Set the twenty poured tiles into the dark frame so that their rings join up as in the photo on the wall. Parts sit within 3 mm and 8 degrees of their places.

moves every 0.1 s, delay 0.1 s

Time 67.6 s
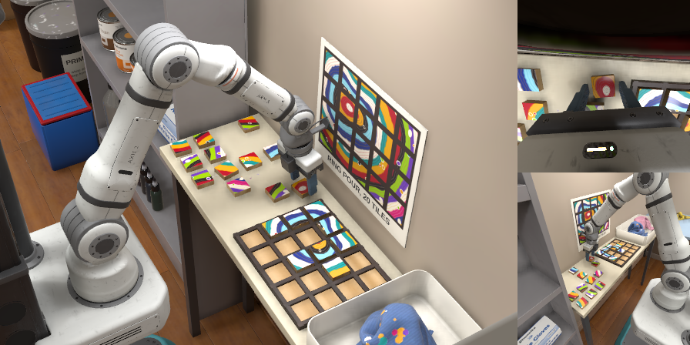C544 R528817571513599510559501419056e459697532

R499502500
hold
R500500500
hold
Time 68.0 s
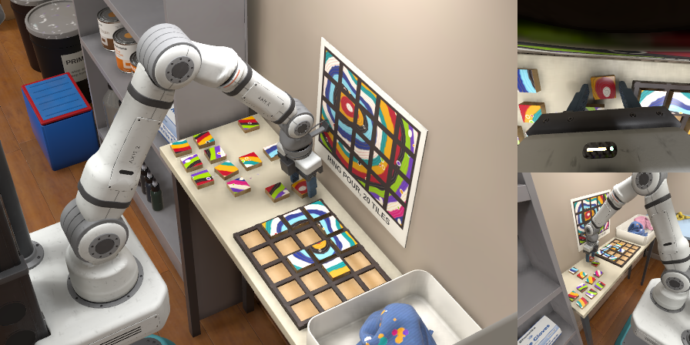C544 R528819571513599510559500419056e460697532

R500500500500500500479
hold
hold
hold
hold
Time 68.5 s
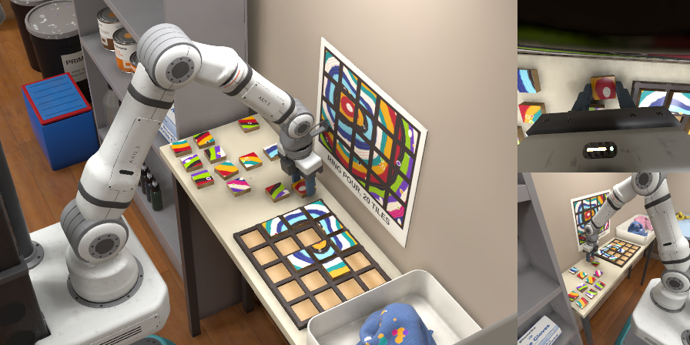C544 R528819571513599510559500419044e460697532

hold
R500499500
R500493500
R500486499
R500482496500497500500
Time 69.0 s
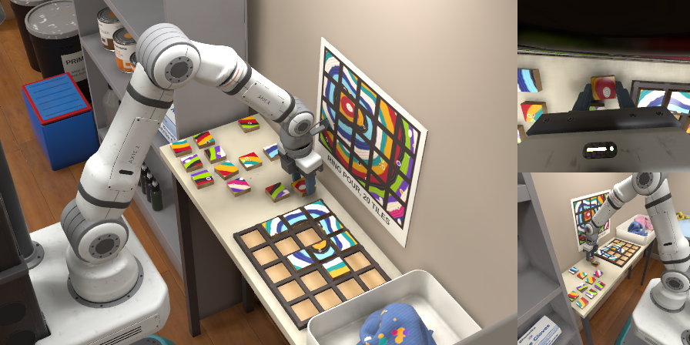C544 R528817571513599510559500419043e460697532

R500481492500492500500
R501483484500484500500
R501485475500475500500
R501490467499467500500
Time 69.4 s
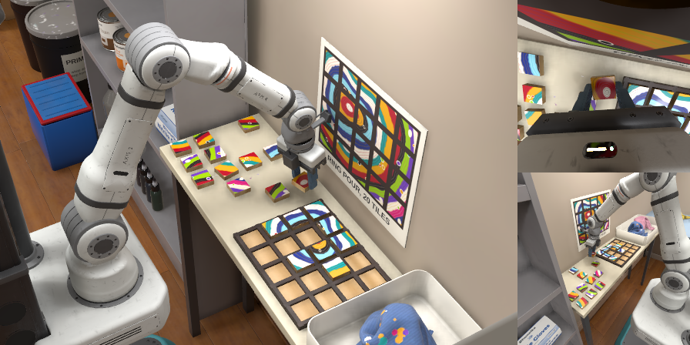C544 R529809566511599512573501431043e456694528

R500494462499462500500
R500498460499460501500
R501500460500459500500
R502502461500459500500
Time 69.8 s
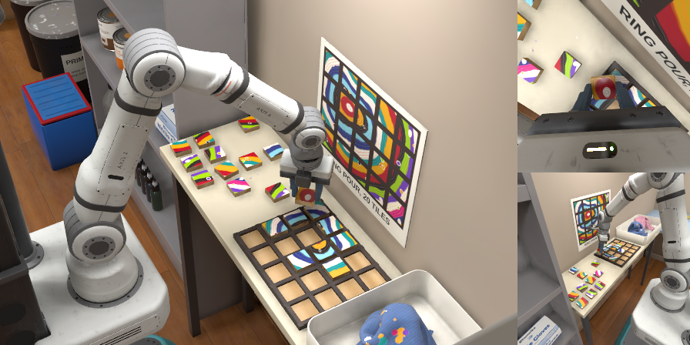C544 R529807550502599516598501481043e455692520

R501503461499461500500
R501506466499465500500
R501507472500471500500
R501506482500481500500
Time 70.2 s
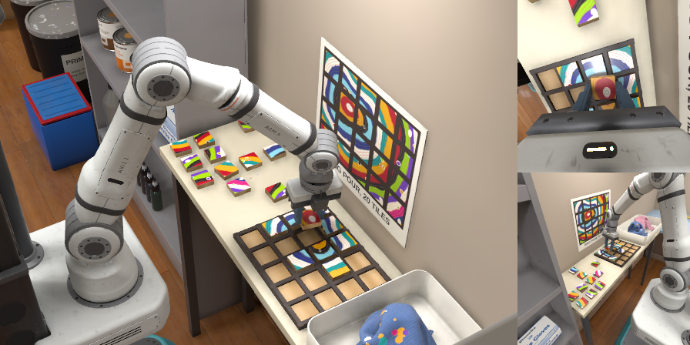C544 R529809534493599516594501535043e458693515

R500504491500490500500
R500502497
R500501499
hold
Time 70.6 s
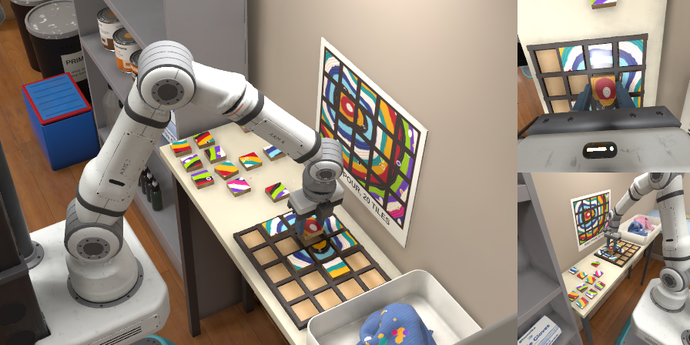C544 R529810531491598515588501547043e461694513

hold
R500505500
R500511500
R500512500
R500510500
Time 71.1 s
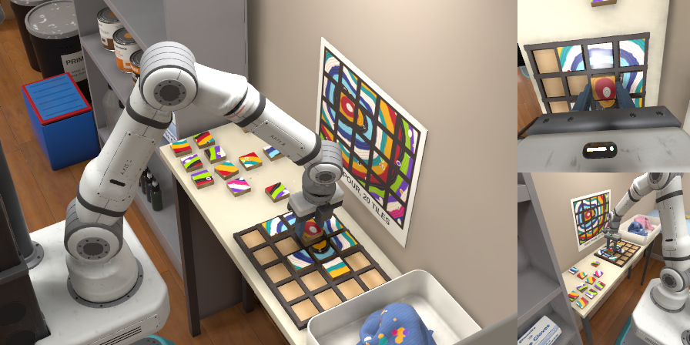C544 R529813531491598515588501547043e462695514

R499507500
R499505500
R500502500
hold
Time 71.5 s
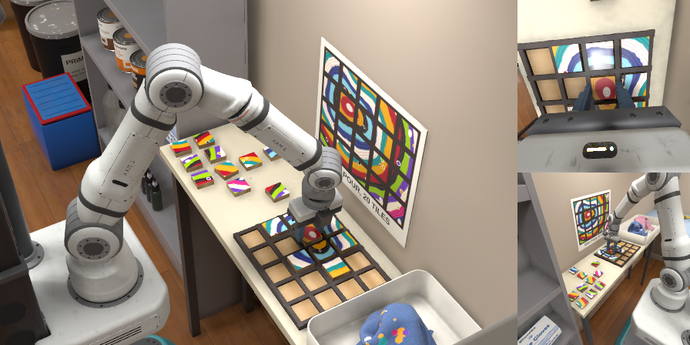C544 R529816531491599515588501547043e464696514

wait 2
R500500500500500500510
R500500500500500500504
R500497500
R500491500
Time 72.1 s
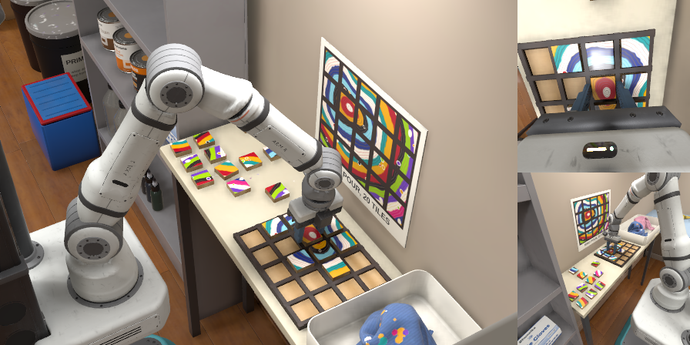C544 R529816530491598515588501547052e464696514

R499487503
R497485506499500500500
R492485515499500499500
R486486527498500499500
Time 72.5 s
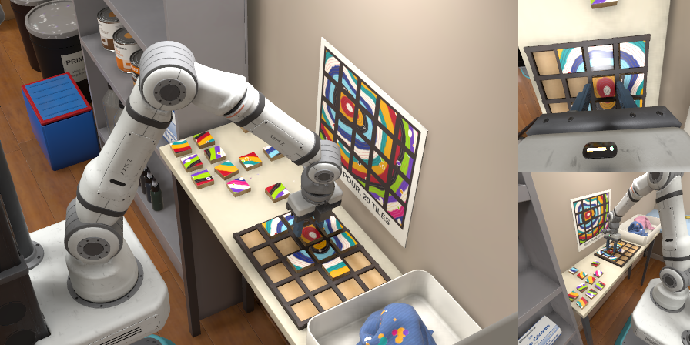C544 R528811533492599514588501547047e459694515

R479489539498500499500
R476494547497500498500
R474497551497500498500
R473499553498500499500
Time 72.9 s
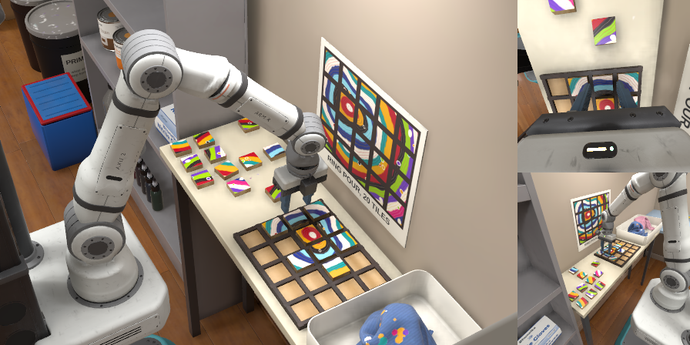C544 R521807547494599511588501547047e453691519

R473500552498500499500
R473500552497500498500
R473501552497500498500
R473503552498500499500
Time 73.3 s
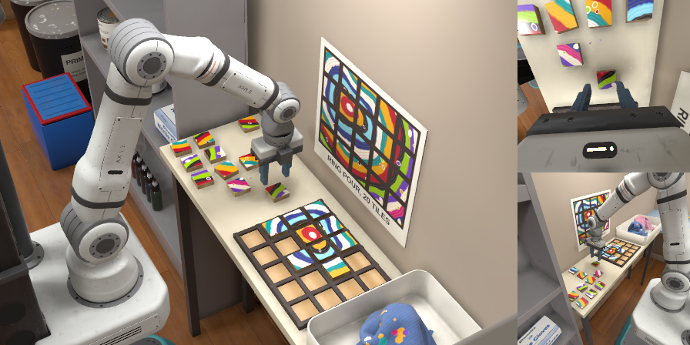C544 R508807573497600505588500547047e447691530

R475506549498500499500
R478509542498500499500
R484509531499500499500
R492508517
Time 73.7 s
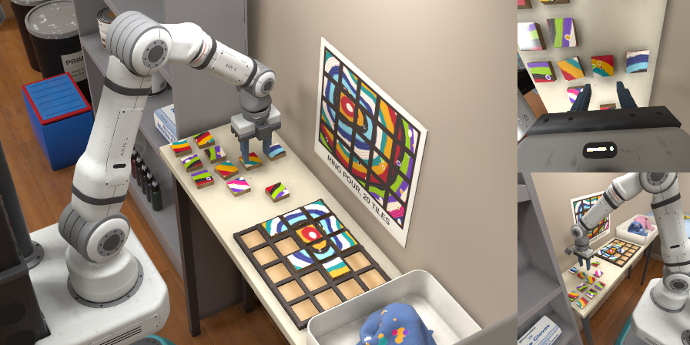C544 R498809591499600501588501547047e446693538

R497505507
hold
hold
R500499500
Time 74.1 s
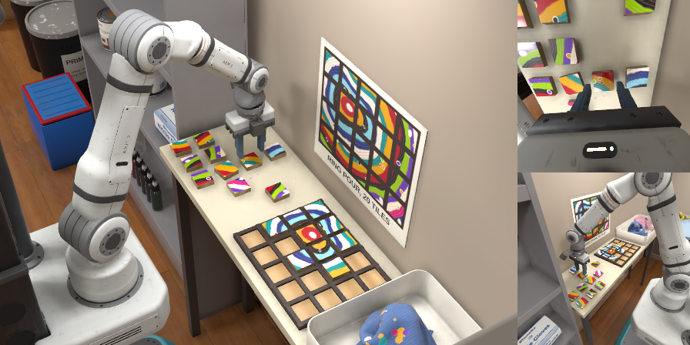C544 R496812596499600501588500547047e447694541

hold
R500503500500500500509
R499510500
R499514500
R500514500
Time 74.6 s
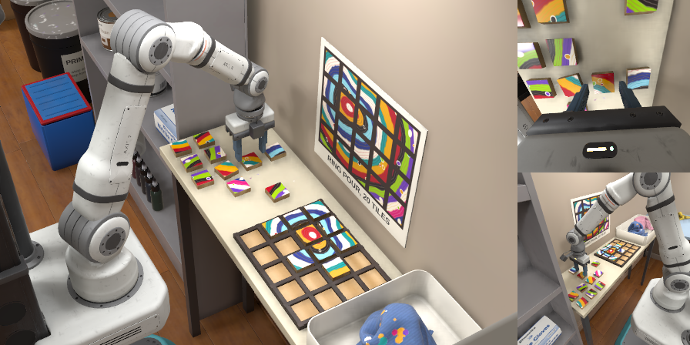C544 R496815596499600501588500547056e448695543

R500511500
R500507500
R500503500
R500501500
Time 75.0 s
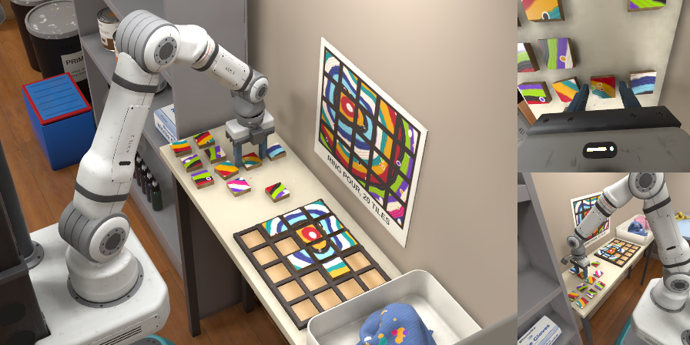C544 R496819596499600501588500547056e450697544

hold
hold
R500500500500500501479
hold
hold
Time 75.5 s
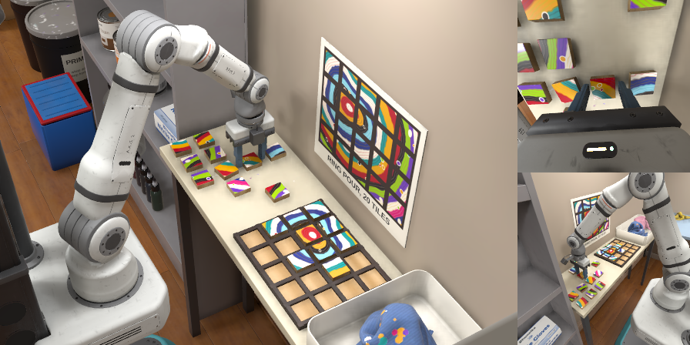C544 R496819596498600501588501547049e450697544

hold
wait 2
R500496500
R500489500
R500484498500501499500
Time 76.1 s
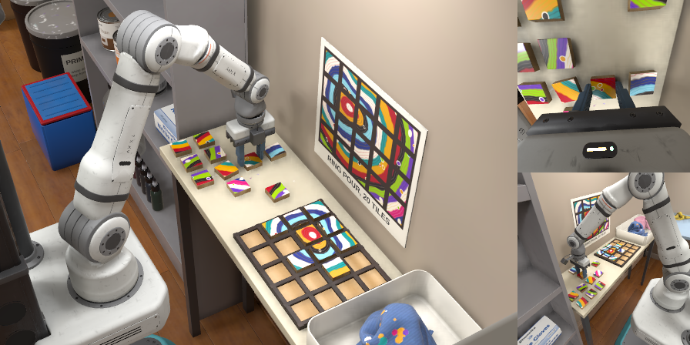C544 R496818596498600501588501547043e450697544

R501481494500504500500
R504481487500511500500
R508483478499520500500
R511487469499529500500
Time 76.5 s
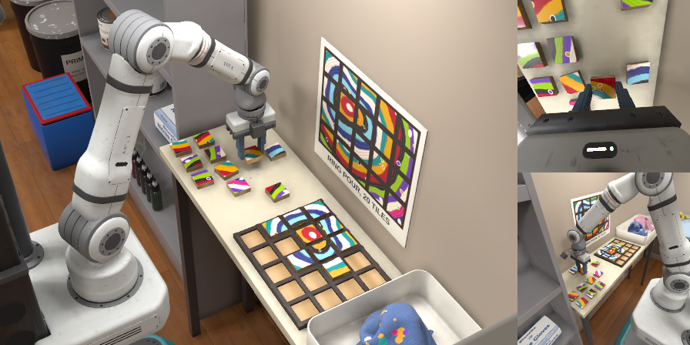C544 R497811594499600501592501540043e446694540

R514492463499535500500
R515497459499538500500
R515499458499538500500
R515499458500538500500
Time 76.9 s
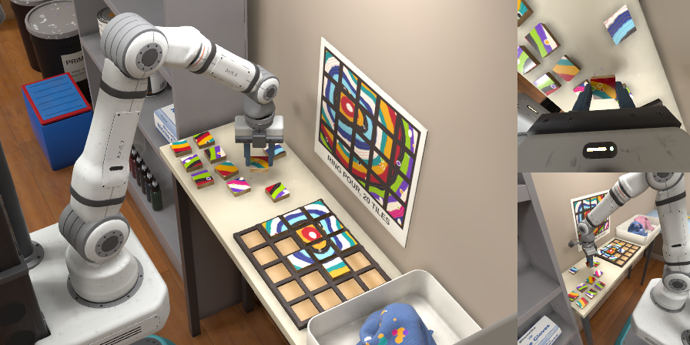C544 R502807578499600501600501491043e445691531

R515500459500539500500
R515500459499539500500
R515500459499539500500
R515500458499539500500
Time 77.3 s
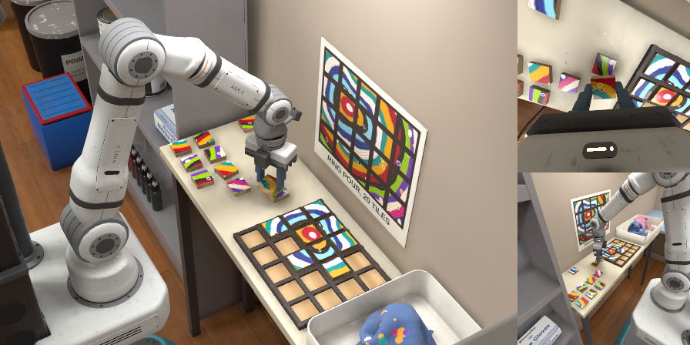C544 R509807560499600501578501438043e445689524

R515500458499538500500
R515499459499538500500
R515499459499539500500
R515500459499539499500
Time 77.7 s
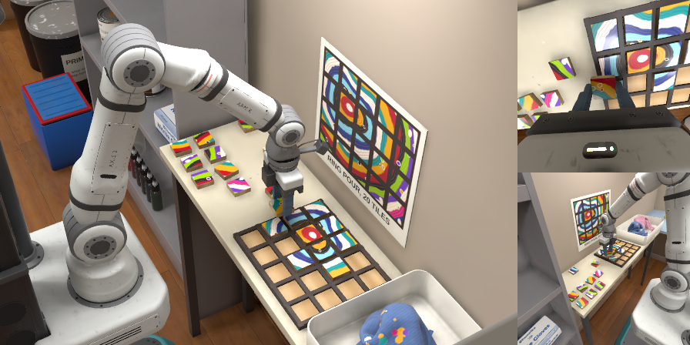C544 R516807540499600501524501403043e447689517

R515500459499539499500
R515499458499539500500
R515499458499538500500
R515501459499538500500
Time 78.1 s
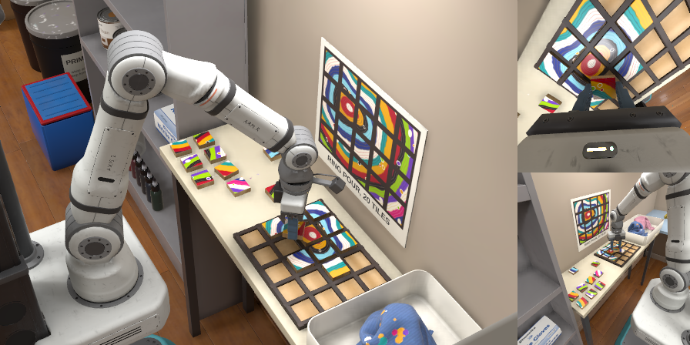C544 R521807524499600500472500404043e449689513

R515503459500538499500
R514505462500536499500
R512506468499531500500
R509506477499522500500
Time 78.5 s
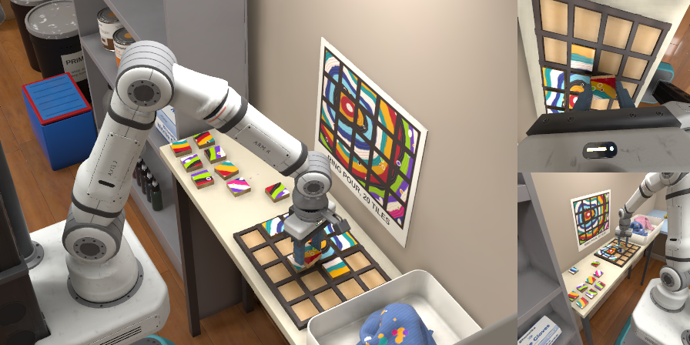C544 R527808506500600500425500434043e454691507

R505506486500513500500
R502503494500506499500
R501501498
hold
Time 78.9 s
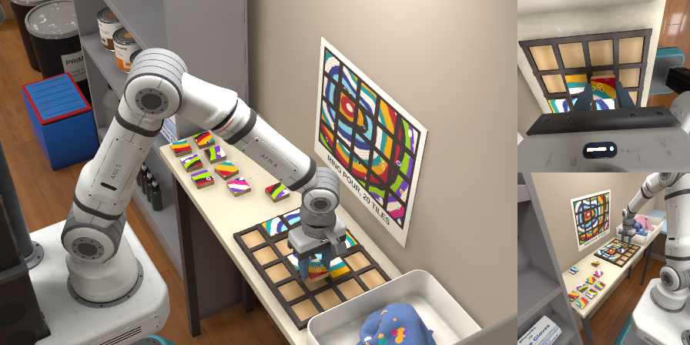C544 R530810499500600500412500453043e457692505

R500500500
hold
R500503500500500501500
R499509500
R500512500
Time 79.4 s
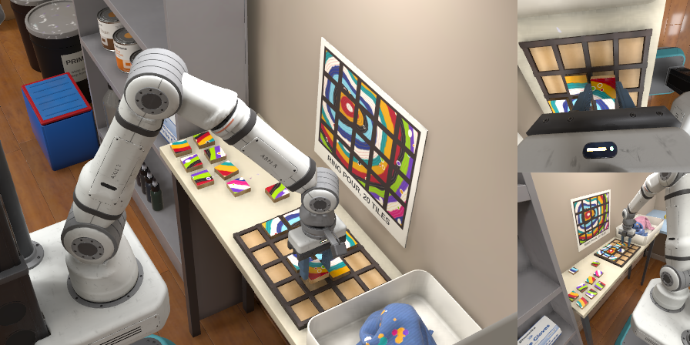C544 R530811499499600500412499453043e459693505

R500511500
R500509500
R500507500
R500504500
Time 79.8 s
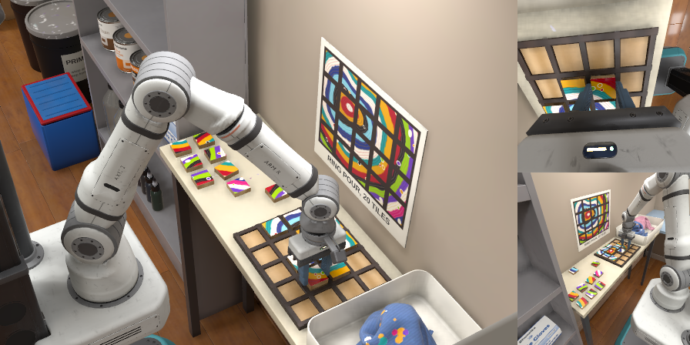C544 R530816499499600500412499453043e461694505

hold
hold
R500500500500500501510
R500500500500500501504
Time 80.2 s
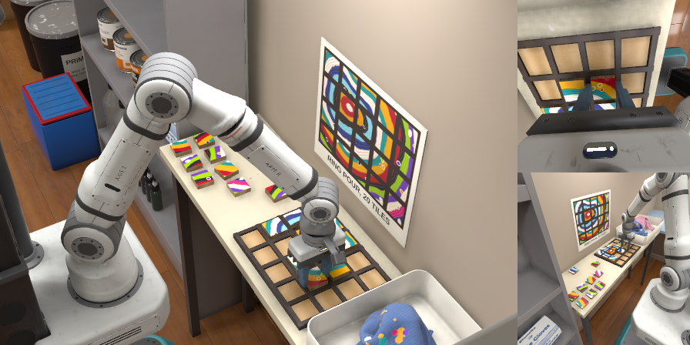C544 R530817499499600500412499453043e462695505

R500497500
R500491500
R499487503
R496485506
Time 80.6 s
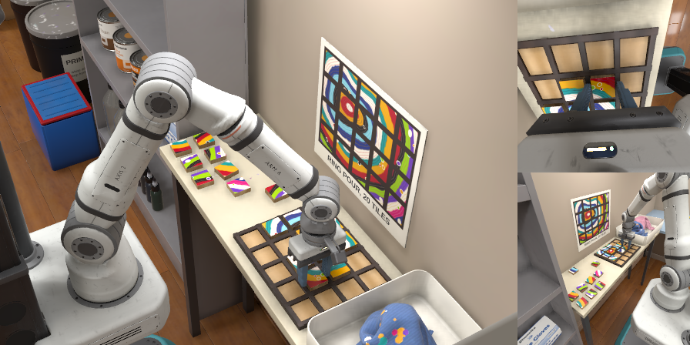C544 R530815499498600500412498453047e461694505

R491484515
R485485527500499500500
R478489539500498500500
R473494547500497500500
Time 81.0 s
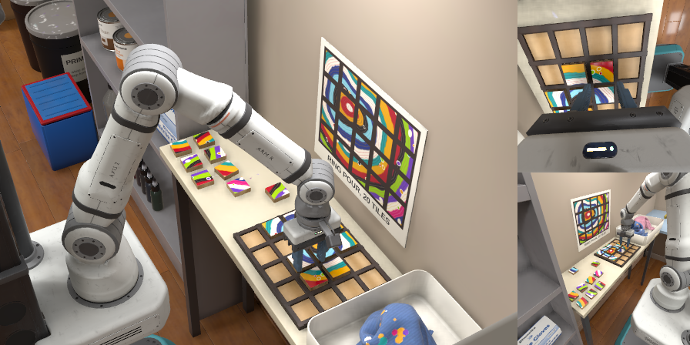C544 R525808508499600500412499452047e451690509

R471497551500497500500
R470499553501497500500
R470500553501497500500
R470500553501497500500
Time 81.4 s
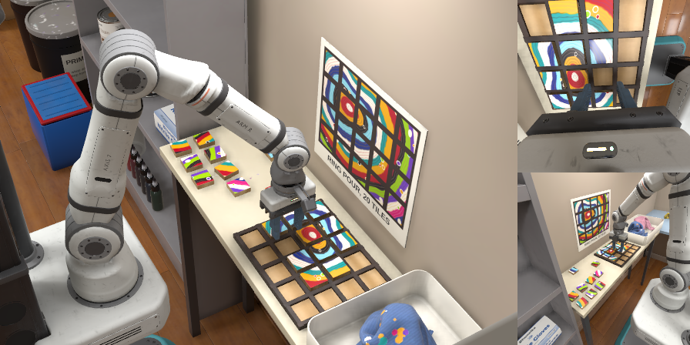C544 R515807527499600499414499448047e444688514

R470500553501498500500
R470500553501498500500
R471500553501497500500
R470500553501497500500
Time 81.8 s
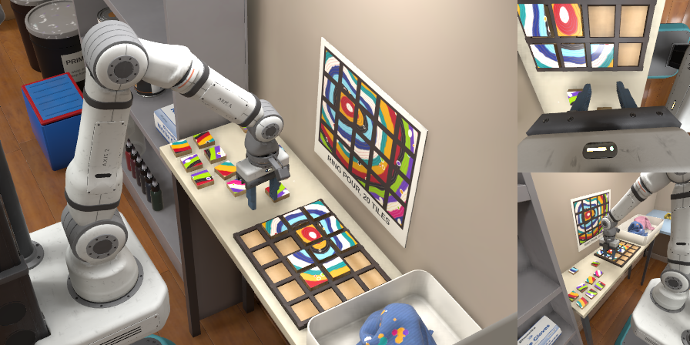C544 R502807550500600499416499445047e438687519

R470501553501497501500
R470503553501497501500
R473506549501497500500
R477509543
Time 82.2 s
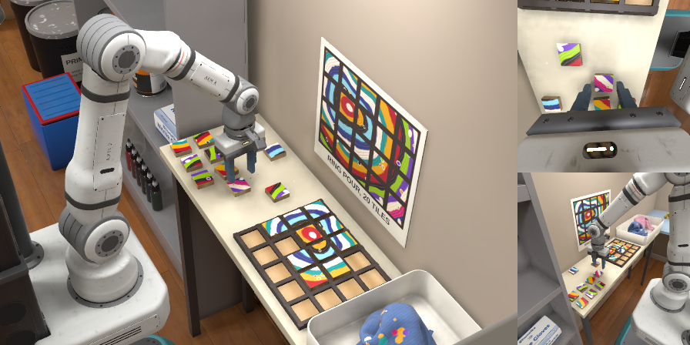C544 R489807573500600499419499442047e436687526

R483510532501499500500
R490508519501499501500
R496505508
hold
